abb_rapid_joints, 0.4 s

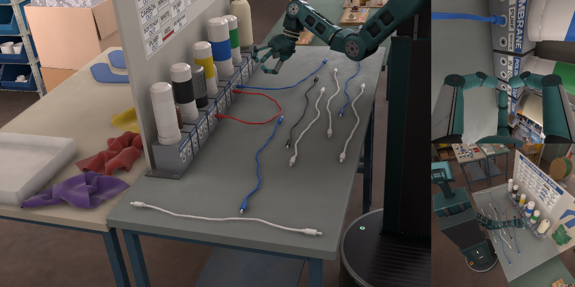R joints 117 36 78 25 -107 4, -109 -576 86, -2 -79 -61, -50 -52 69, 22, tips 0 -19 137, 17 10 136, -17 10 137. Torso joints 661. Base. Camera 1656 18 850, -79 -36 -50, -35 93 -12
MoveAbsJ [117.1,36.3,77.8,24.7,-106.5,3.6], vmax, fine, tool0;
g_MoveTo 22.0;
Set_thumb [0.0,-19.1,136.7];
Set_index [16.9,9.7,136.4];
Set_middle [-16.7,9.7,136.7];
Set_torso [661.0];
Set_base [0.0,0.0,0.0];

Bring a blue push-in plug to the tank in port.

MoveAbsJ [115.0,38.1,78.0,1.6,-109.3,-24.4], vmax, fine, tool0;
g_MoveTo 21.9;
Set_index [17.1,9.6,136.3];
Set_middle [-16.8,9.8,136.6];
